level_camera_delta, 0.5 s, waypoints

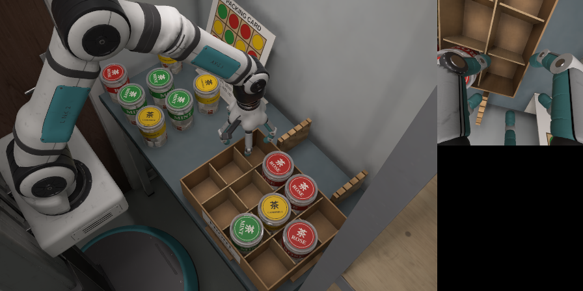R 57 965 623, 0 100 0, -2 0 100, 99, tips 0 -57 146, 55 -18 147, 34 47 147, -34 47 146, -54 -18 146. Base. Camera 1155, -2 85 52, 100 2 0

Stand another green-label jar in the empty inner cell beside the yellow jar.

R347504626500500501501t500500500i500500500m501501500r500500500l500500500 B500500500
